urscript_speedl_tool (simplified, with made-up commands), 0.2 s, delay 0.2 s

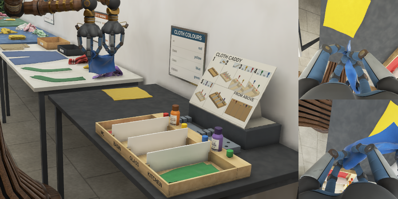R -310 415 2177, 0 100 0, 100 0 4, 0, tips 0 -4 175, 28 0 179, -1 15 178, -27 0 180. L -199 415 2330, 0 100 0, 100 0 3, 0, tips 0 6 176, 29 0 179, 0 -11 177, -20 0 179. Base. Camera 1521, 1 29 96, 100 -3 0

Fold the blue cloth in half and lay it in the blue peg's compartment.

right: speedl(in_tool([-0.001, 0.001, 0.000, 0.00, 0.00, 0.00]), a=5)
right: rq_move(255)
right: set_thumb([0.000, 0.005, 0.001])
right: set_index([0.000, 0.000, 0.000])
right: set_middle([0.000, 0.000, 0.000])
right: set_ring([0.000, 0.000, 0.000])
left: speedl(in_tool([-0.001, 0.001, 0.000, 0.00, 0.00, 0.00]), a=5)
left: rq_move(255)
left: set_thumb([0.000, 0.000, 0.000])
left: set_index([0.000, 0.000, 0.000])
left: set_middle([0.000, 0.000, 0.000])
left: set_ring([0.000, 0.000, 0.000])
set_base([0.065, -0.271, -0.26])
